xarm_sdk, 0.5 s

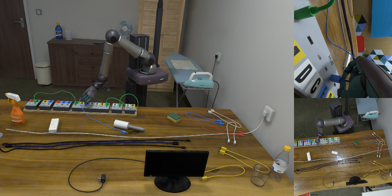R -8 -508 833, -32 -59 -74, 88 -48 0, 0, tips 17 36 106, 19 53 107, 7 44 63, -10 41 58, -22 41 51. Base. Camera 1530 -936 1647, -76 49 -43, 51 85 7
arm.set_servo_cartesian([-8.5, -508.0, 833.0, 179.6, 42.1, 61.2])
arm.set_gripper_position(0)
arm.move_thumb(16.7, 35.9, 105.9)
arm.move_index(19.1, 53.0, 106.6)
arm.move_middle(6.6, 44.3, 63.2)
arm.move_ring(-9.6, 40.8, 57.7)
arm.move_little(-21.5, 41.5, 51.4)
base.move(0.0, 0.0, 0.0)

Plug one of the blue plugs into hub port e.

arm.set_servo_cartesian([0.8, -491.9, 859.6, 180.3, 41.8, 61.6])
arm.set_gripper_position(165)
arm.move_thumb(17.2, 22.9, 106.3)
arm.move_index(16.8, 70.7, 107.5)
arm.move_middle(6.6, 43.3, 73.2)
arm.move_ring(-10.0, 40.7, 65.8)
arm.move_little(-20.7, 38.7, 58.2)
